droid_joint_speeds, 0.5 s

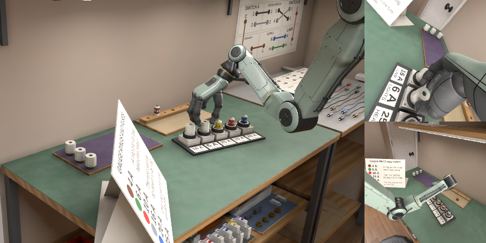R joints 30 18 96 38 -105 -71, 559 -133 84, 0 0 -100, 59 81 0, 37, tips 19 28 149, 30 84 150, 8 84 150, -13 48 80. Torso joints 724. Base. Camera -130 1282 723, 45 -81 -38, -86 -51 8

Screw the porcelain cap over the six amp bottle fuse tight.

[0.00, 0.00, 0.00, 0.00, 0.00, 0.01, 0.88, 0.000, 0.007, 0.000, 0.000, -0.019, 0.000, 0.000, -0.019, 0.000, 0.000, 0.000, 0.000, 0.000, 0.000, 0.000, 0.000]
